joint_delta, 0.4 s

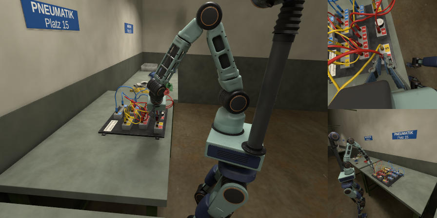R joints -27 20 -11 132 -56 39 132, 424 -45 994, 22 -53 -82, -93 -38 0, 11. Torso joints 416. Base. Camera 22 830 1445, 35 -86 -38, -92 -40 4

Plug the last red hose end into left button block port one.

R492520499510464486555489 T501 B500500500
